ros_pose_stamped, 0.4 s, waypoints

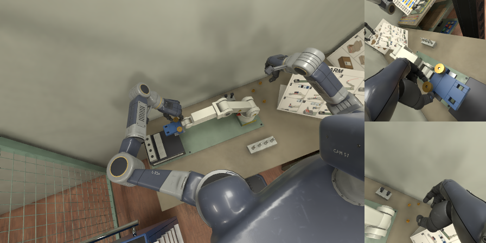R 474 -215 364, 1 0 -100, 99 -17 1, 19, tips 14 23 124, 15 71 126, 7 43 74, -9 40 66, -22 39 59. L 477 250 281, 0 0 -100, 44 90 0, 15, tips 16 -26 124, 15 -68 125, 7 -45 63, -10 -42 56, -22 -42 50. Base. Camera 98 245 1065, 41 -3 -91, -34 -93 -13
right_pose: {position: {x: 0.4740, y: -0.2154, z: 0.3639}, orientation: {x: 0.763, y: 0.646, z: 0.003, w: 0.002}}
right_gripper: {position: 0.0187}
right_thumb: {thumb_x: 0.0144, thumb_y: 0.0234, thumb_z: 0.1240}
right_index: {index_x: 0.0149, index_y: 0.0710, index_z: 0.1256}
right_middle: {middle_x: 0.0065, middle_y: 0.0431, middle_z: 0.0742}
right_ring: {ring_x: -0.0095, ring_y: 0.0398, ring_z: 0.0656}
right_little: {little_x: -0.0217, little_y: 0.0389, little_z: 0.0591}
left_pose: {position: {x: 0.4766, y: 0.2495, z: 0.2815}, orientation: {x: -0.225, y: -0.974, z: -0.002, w: 0.001}}
left_gripper: {position: 0.0150}
left_thumb: {thumb_x: 0.0163, thumb_y: -0.0264, thumb_z: 0.1239}
left_index: {index_x: 0.0150, index_y: -0.0678, index_z: 0.1251}
left_middle: {middle_x: 0.0066, middle_y: -0.0451, middle_z: 0.0628}
left_ring: {ring_x: -0.0098, ring_y: -0.0421, ring_z: 0.0560}
left_little: {little_x: -0.0218, little_y: -0.0421, little_z: 0.0504}
base: {forward: 0.0000, left: 0.0000, turn_left: 0.000}

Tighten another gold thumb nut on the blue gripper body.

right_pose: {position: {x: 0.4739, y: -0.2152, z: 0.3639}, orientation: {x: 0.764, y: 0.646, z: 0.003, w: 0.002}}
right_gripper: {position: 0.0186}
right_thumb: {thumb_x: 0.0145, thumb_y: 0.0232, thumb_z: 0.1240}
right_index: {index_x: 0.0147, index_y: 0.0709, index_z: 0.1256}
right_middle: {middle_x: 0.0057, middle_y: 0.0432, middle_z: 0.0745}
right_ring: {ring_x: -0.0095, ring_y: 0.0398, ring_z: 0.0653}
right_little: {little_x: -0.0214, little_y: 0.0392, little_z: 0.0586}
left_pose: {position: {x: 0.4754, y: 0.2503, z: 0.2816}, orientation: {x: 0.190, y: -0.982, z: -0.002, w: 0.000}}
left_gripper: {position: 0.0155}
left_thumb: {thumb_x: 0.0162, thumb_y: -0.0259, thumb_z: 0.1239}
left_index: {index_x: 0.0149, index_y: -0.0678, index_z: 0.1250}
left_middle: {middle_x: 0.0066, middle_y: -0.0441, middle_z: 0.0678}
left_ring: {ring_x: -0.0098, ring_y: -0.0411, ring_z: 0.0600}
left_little: {little_x: -0.0218, little_y: -0.0401, little_z: 0.0534}
